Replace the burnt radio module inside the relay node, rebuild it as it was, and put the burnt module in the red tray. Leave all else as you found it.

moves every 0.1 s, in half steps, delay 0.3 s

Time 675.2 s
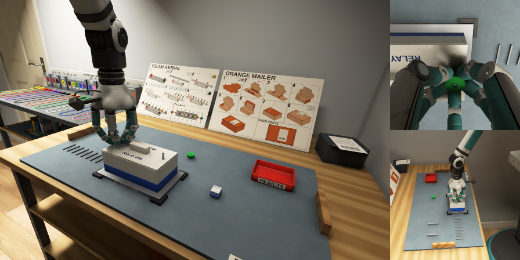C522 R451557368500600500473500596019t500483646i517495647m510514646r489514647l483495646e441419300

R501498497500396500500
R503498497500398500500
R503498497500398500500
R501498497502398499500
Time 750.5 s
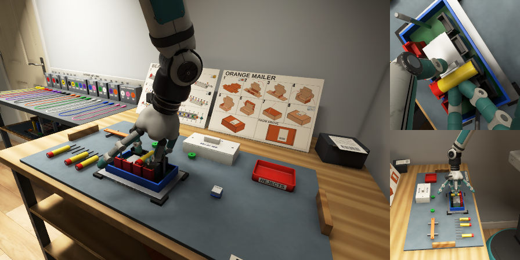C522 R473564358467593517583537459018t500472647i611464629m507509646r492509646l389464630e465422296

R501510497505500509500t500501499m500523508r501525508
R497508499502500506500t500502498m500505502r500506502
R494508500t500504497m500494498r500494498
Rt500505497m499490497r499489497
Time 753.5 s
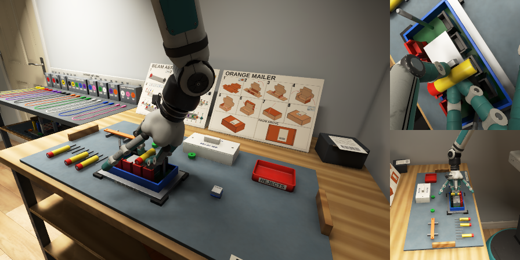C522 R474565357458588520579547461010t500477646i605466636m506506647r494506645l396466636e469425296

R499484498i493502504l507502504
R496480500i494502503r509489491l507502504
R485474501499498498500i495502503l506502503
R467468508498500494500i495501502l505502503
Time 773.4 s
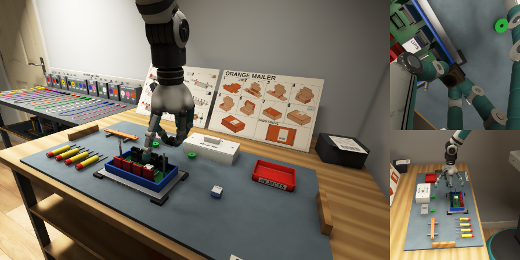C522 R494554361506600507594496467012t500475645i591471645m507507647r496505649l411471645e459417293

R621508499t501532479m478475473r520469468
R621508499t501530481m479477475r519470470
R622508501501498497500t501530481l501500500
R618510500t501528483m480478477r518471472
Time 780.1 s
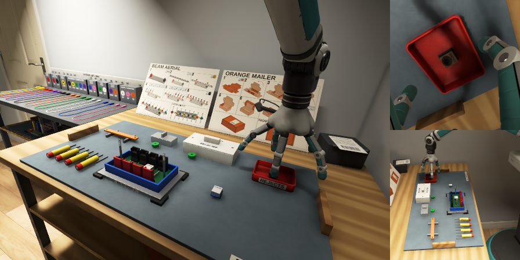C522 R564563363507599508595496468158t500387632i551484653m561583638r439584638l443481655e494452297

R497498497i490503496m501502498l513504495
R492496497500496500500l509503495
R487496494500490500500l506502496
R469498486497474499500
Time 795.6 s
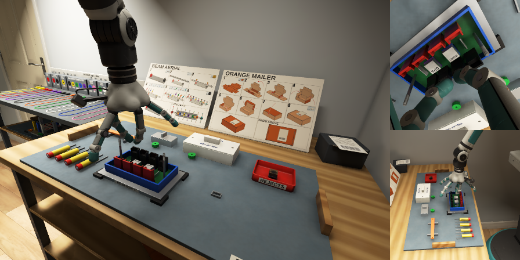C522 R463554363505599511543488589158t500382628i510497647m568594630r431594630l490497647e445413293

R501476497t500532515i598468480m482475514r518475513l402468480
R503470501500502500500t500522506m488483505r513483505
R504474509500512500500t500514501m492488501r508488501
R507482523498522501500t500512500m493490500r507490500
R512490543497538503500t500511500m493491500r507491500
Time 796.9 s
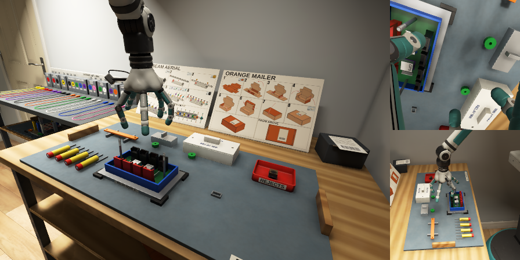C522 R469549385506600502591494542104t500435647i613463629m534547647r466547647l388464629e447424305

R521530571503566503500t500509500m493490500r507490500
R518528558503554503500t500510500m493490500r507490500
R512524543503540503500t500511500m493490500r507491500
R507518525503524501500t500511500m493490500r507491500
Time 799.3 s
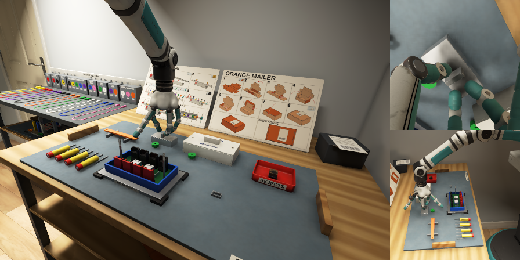C522 R475569413500600500590500456027t500478646i612464630m512517646r487518647l389464631e454462324

hold
Rt500501500i501500499m499499500r501498500l499499499
Rt500505500m497496500r503496500
Rr503496500
Rt500505500i502499498m497496500r503495500l499500499
Rt500505500m497496500r503495500
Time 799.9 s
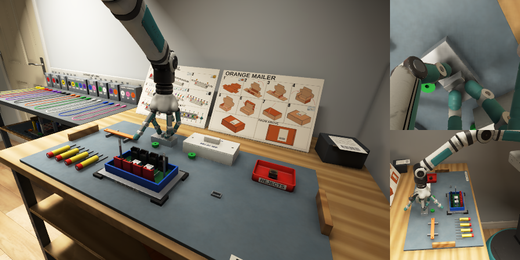C522 R476571413500600500590500456027t500479646i611464630m512517646r487517647l388464630e454463324

Rt500505500m497496500r504495500
Rt500505500m497496500r504495499
Rt500505500m497496500r504495499
Rt500499500m496495500r501499500
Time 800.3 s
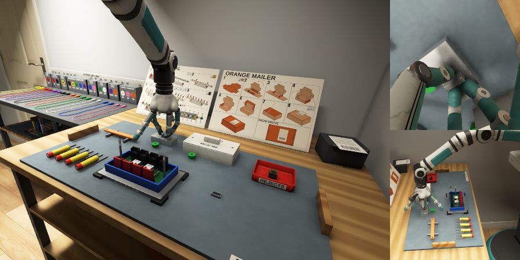C522 R476571413500600500590500456015t500485647i611464631m509512647r491512647l388464630e454463324

Rt500505497m497496497r504495497
Rt500516490i498501502m492489491r509488491l501500501
Rt500525483i495502504m488483485r514482485l504501503
R501496497t500526481i492503507m486482484r515481483l507502506
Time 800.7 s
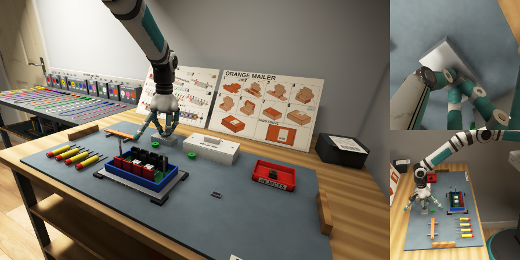C522 R475571413500600500590500456008t500488648i612463630m507509648r493509648l389464631e454463324

R501490497i493502506m486481484r514480483l506502505
R501484497i495501503l506502505
R501474497t500524482i497501502l505502504
R500466496i498501502
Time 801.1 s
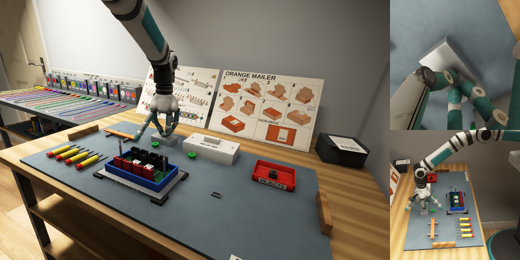C522 R476571413500600500590500456004t500490646i606466636m506508646r494508647l393465634e454463324

R499464487i495502503
R497466475i497501502l501501501
R495462453i499500500
R493458430
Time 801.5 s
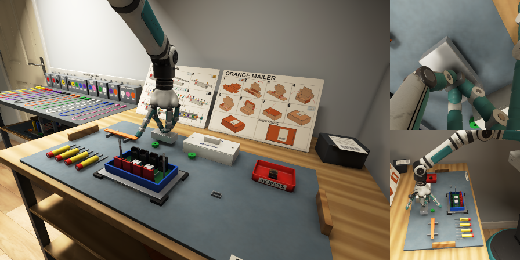C522 R476566413500600500590500456004t500490646i601467639m506508646r494508647l399467639e454460323

R489452410
R486452396
R486464385
R485478382
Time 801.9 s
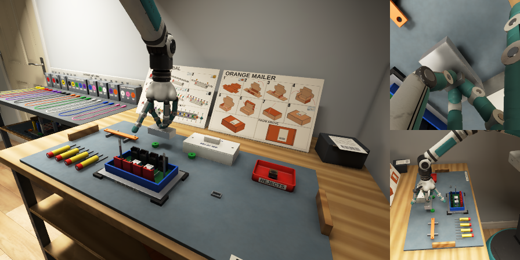C522 R474559404500600500590500456004t500490646i594469643m506508646r494508647l400468640e453445318

R487492387
R488500395
R490506416
R492508439
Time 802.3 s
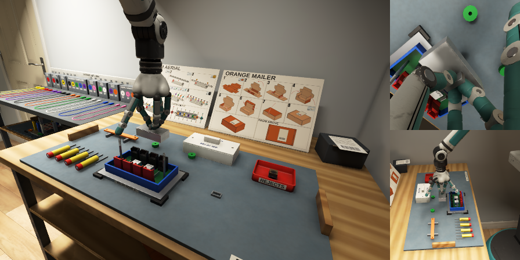C522 R471551380500600501590501456004t500490646i594469644m506508646r494508647l400468640e450424303

R497510465
R500510483
R500510494i505498496r513479483l501500500
R500506496
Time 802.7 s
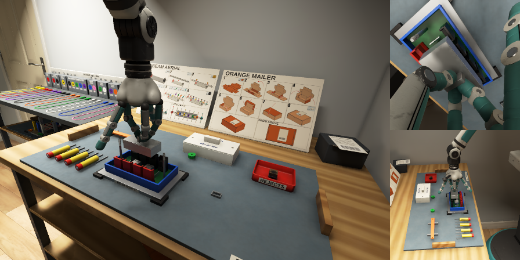C522 R468552362500600501590501456004t500490646i594469644m506508646r494508647l400468640e449415294

R501502497
Rl504501502
Rl506501503
hold
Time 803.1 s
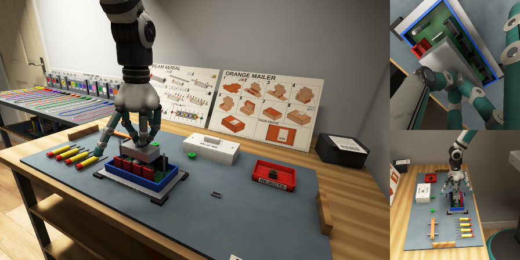C522 R468554360500600500590500456004t500490646i594469644m506508646r494508647l401468641e449415295

Rr513479483l505502503
R501506497499498498500
R499516498497496497500
R500524500
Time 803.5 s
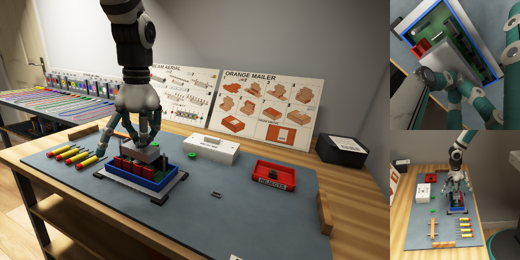C522 R468555360500600500590500456004t500490646i594469644m506508646r494508647l406469643e449416295

R502526499
R501526497
R501524497
R501522497
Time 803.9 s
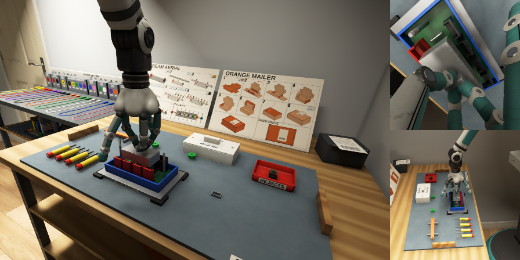C522 R468558360501600498590498457004t500490646i594469644m506508646r494508647l409471645e449418297

R501518497
R501514497
R499508498t500524483m487480483r512479483
R499504498
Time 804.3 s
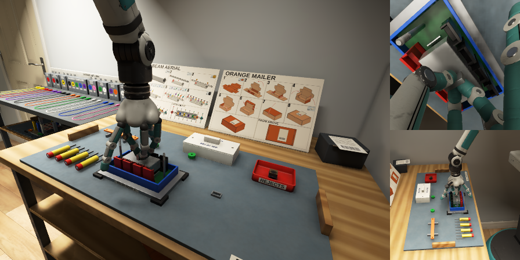C522 R468564360501600498590498457004t500490646i594469644m506508646r494508647l409471645e450421301

R501500497
hold
hold
R501502497
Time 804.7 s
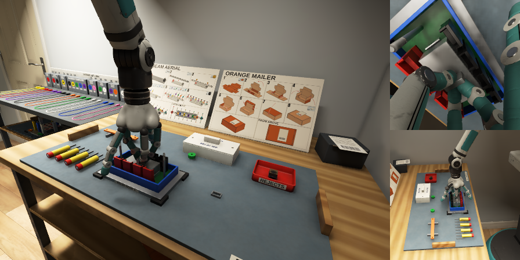C522 R468567360501600498590498457004t500490646i594469644m506508646r494508647l409471645e451422302

R501508497
R499512498
R499516498
R501522497
R501524497t500524482m487481484r515481483
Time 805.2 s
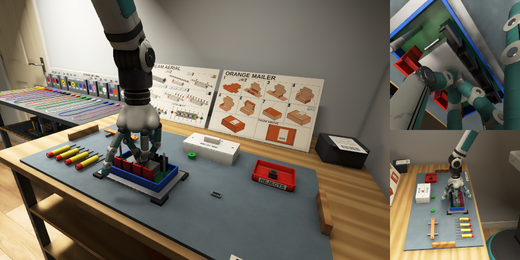C522 R468567360501600499590498457003t500490646i594469644m505508646r494508646l409471645e451423302

R501526497
hold
R501528497
R501526497
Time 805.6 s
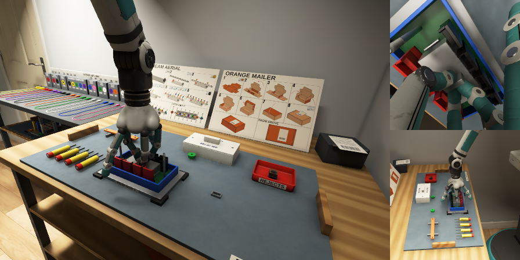C522 R468567360501600499590499457003t500490646i594469644m505508646r494508646l409471645e451423303

R501516497
R501506497
R501500497
R501494497
R501494497
R501494497
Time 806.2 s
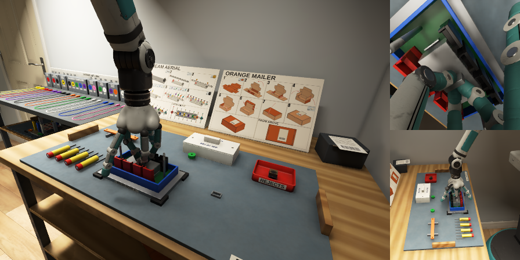C522 R468567360501600499590498457003t500490645i594469644m505508646r494508646l409471645e451423302

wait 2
R501496497t500513492i503499498m493490493r508490493
R501498497t500501500i501500500m499500500r500499500
Rt500499500m500501500r500501500
R501500497m500500499r500500499
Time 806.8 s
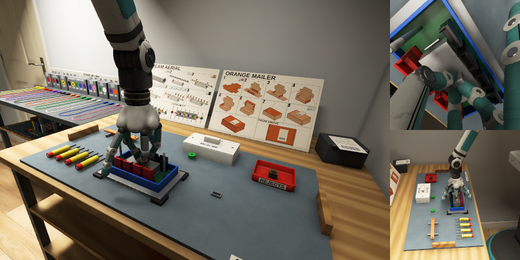C522 R468567360501600498590498457004t500490646i594469644m505508646r494508646l409471645e451422302

Rt500500499m500500499r500500499
Rt500499499m501501499r499501499l499500499
R499494498t500495500i505498497m503504500r497504500l494498496
R499484498t500490500i510497493m505507500r495507500l487496492
R501470497i512496491m505507500r496507500l485495490
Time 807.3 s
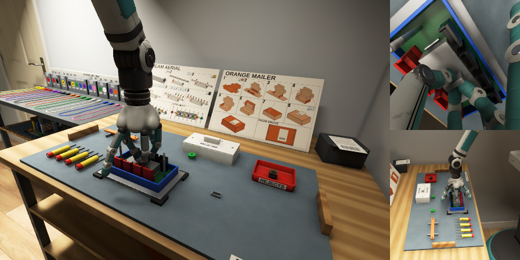C522 R468567360501600499590498457008t500488646i595469643m507510647r492510647l409471645e451422302

R501460497t500495500i507498494r497505500l486495490
R497458499i507498494l490496492
R488458502i507498494
R469452508l497499497
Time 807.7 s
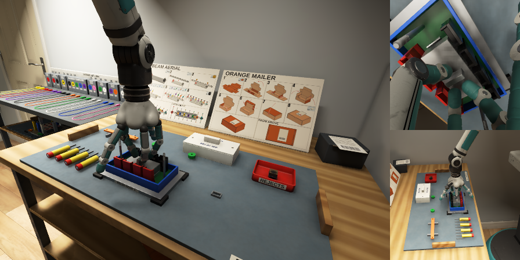C522 R468564360501600499590498457023t500479646i603466638m511515646r489515646l398467638e450421300

R446448514i504499497
R420458522
R404478528l499500499
R394504532501502502500
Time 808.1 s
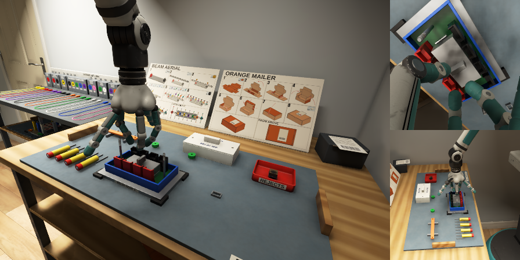C522 R465554361501600499590498457028t500478646i611464631m512518646r487518646l389464630e447416296

R390526531
R390542531503500501500
R392552530503500501500
R395556529
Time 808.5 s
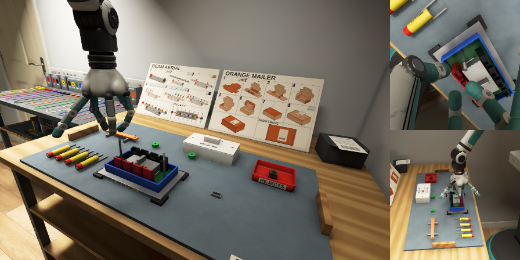C522 R444549367501600499590498457028t500478646i612464630m513518646r487518646l388464629e438415296

R402554529
R419546522
R439538515
R467526508
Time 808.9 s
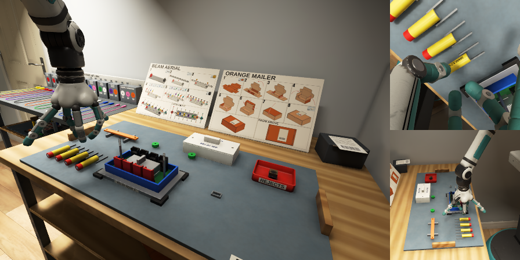C522 R420560374501600499590499456028t500478646i612464630m513518646r487518646l388464629e427423305

R486518503
R496512500
R499506498
hold
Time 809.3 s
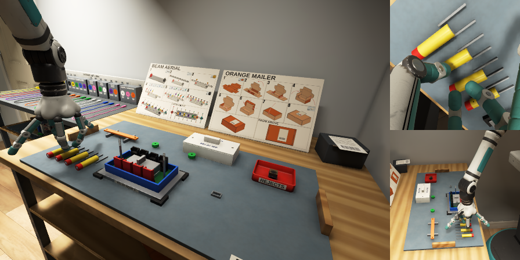C522 R406569379501600499590499456028t500478646i612464630m513518646r487518646l388464629e419432311

R503498497501500502500
hold
hold
R500502500500504500500
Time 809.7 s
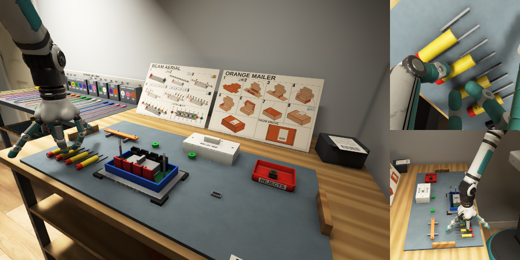C522 R405572379501600500590499456028t500478646i612464630m513518646r487518646l388464629e419433312

R498504501502508499500
R498510501
R499516498500502500500
R501520497
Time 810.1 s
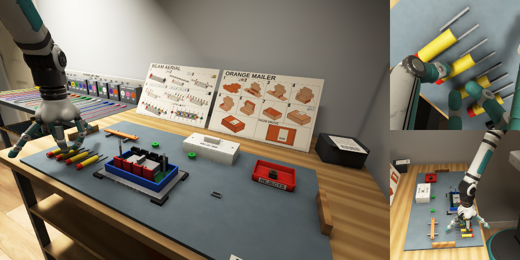C522 R405572379500600500589500455028t500478646i612464630m513518646r487518646l388464629e419433312

R501518497
R501514497
R501510497
hold
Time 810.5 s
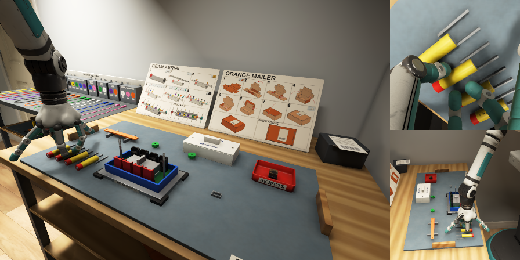C522 R405575379500600500588500453028t500478646i612464630m513518646r487518646l388464629e418436314

hold
hold
Rt500503500m499498500r502498500
Rt500504500m498497500r503496500
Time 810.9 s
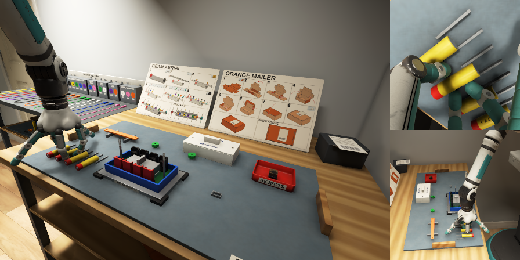C522 R405578379500600500588500453028t500478646i612464630m513518646r487518646l388464629e418437315

Rt500504500m498497500
Rt500504500m498496500r503496500
Rt500504500m498496500r503496500
Rt500499500m498496500r500499500
Rt500502499m499499499r501498498
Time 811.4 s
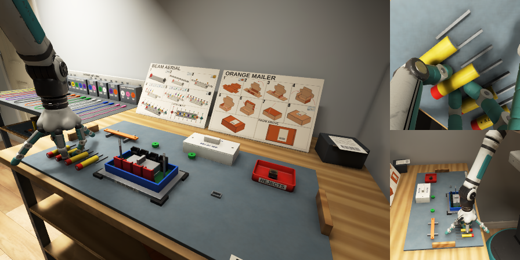C522 R405578379500600500588500453022t500481646i612464630m511516646r489515647l388464629e418437315

Rt500506496i499500501m497497497r503495496l503501503
Rt500510495i496501504m496494496r505493496l506502505
Rt500510495i493502506l506502505
R501494497i493502506l506502505
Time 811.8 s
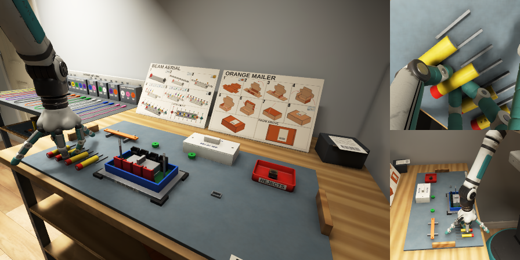C522 R405578379500600500588500453019t500482647i612464630m510514647r490514647l388464629e418437314

R503490497i494502505r503493496l506502505
R503478497i495502504m498494496l506502504
R502466499i496501503l506502504
R503458497i497501502r502493497l506502504
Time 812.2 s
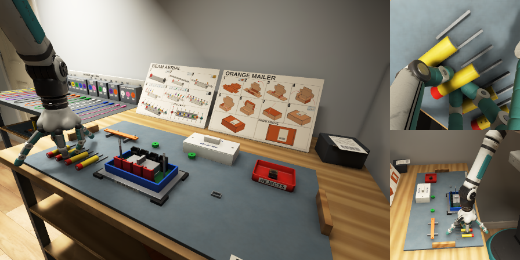C522 R405578379500600500588500453016t500484646i606466635m509513646r492513646l394466634e418437314

R509460495501500502500m498494497l507502504
R522462490501500504500l507502504
R541460484503500507500i498501501l507502504
R566456477506498511500
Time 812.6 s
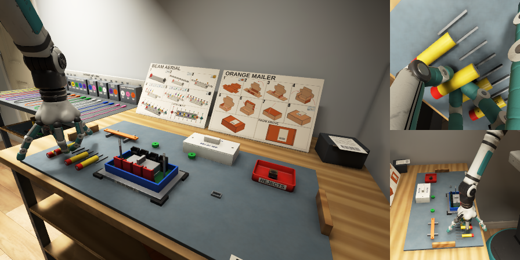C522 R405572379500600500588500453016t500484646i600467640m509513645r492513646l401468640e419433312

R591448470507498512500i497501502m499494497r502492496l504501502
R606442464508500516500i496501502
R612440462509500518500
R612444462508498516500
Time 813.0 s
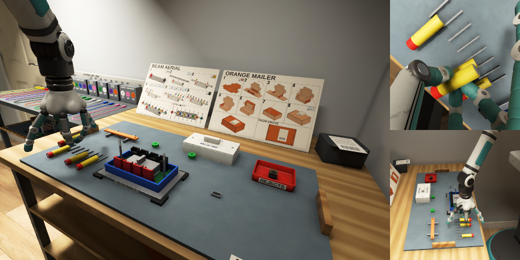C522 R414563377495600503588506454016t500484646i598468641m509513645r492513646l409470644e425425306

R612456462506496517500i497501501r501492496
R612480462506498517500
R614512461508498516500i497501501m499494498
R606532464508498516500i497501501m500494498
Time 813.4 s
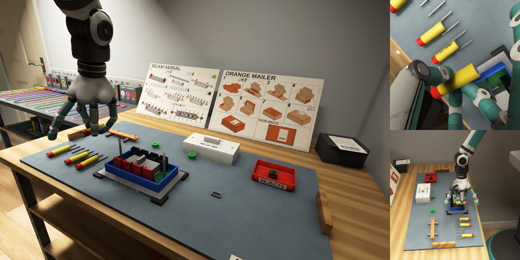C522 R437551369482598510587520455016t500483646i594469643m509513645r492513646l411471645e440414295

R594538466508498514500
R574534474506498511500
R547526482505498507500
R524522489
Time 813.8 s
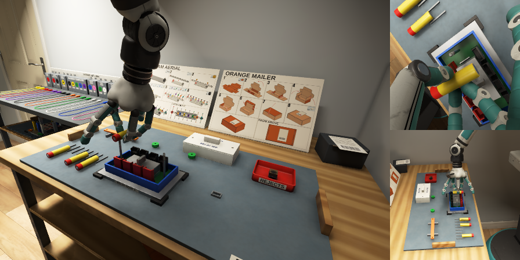C522 R461552361469594515584534458016t500483646i590471645m509513645r491513646l411471645e455415292

R509518495
R502514499
R500510500
R499506498
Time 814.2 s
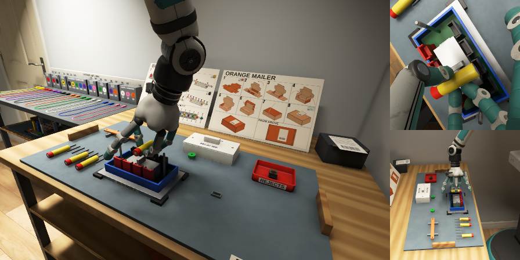C522 R472558358463591518582541460016t500483646i589471645m509513645r491513646l411471645e464420293

hold
hold
Rt500510495m500493498r500492497
hold
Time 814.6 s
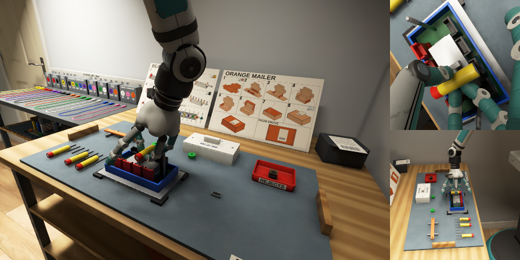C522 R473561358464592518582540460016t500483646i589471645m509513645r491513646l411471645e465421295

hold
hold
R499498498
hold
hold
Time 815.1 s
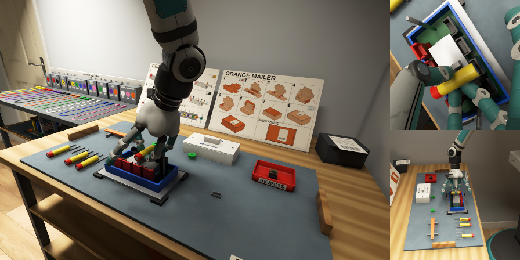C522 R472561358464592518582540460016t500483646i589471645m509513646r491512646l411471645e465421295

R501504497499500503500
R502508495
R502510495
R501506497
R499504498
R499504498
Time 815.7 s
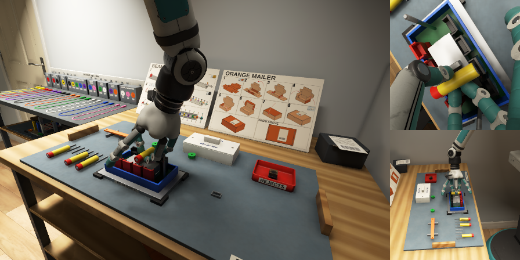C522 R473562357463591517582541460016t500483646i589471645m509513646r491512646l411471645e466422295

hold
R502502499m501493496r500493497
hold
R500500500
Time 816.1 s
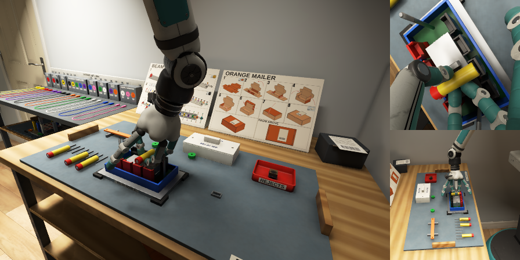C522 R473564357463591517582541460016t500483646i589471645m509513646r491512646l411471645e466423296

R500500500
R499504498
R499506498
R499506498t500510494m501494499r499493498
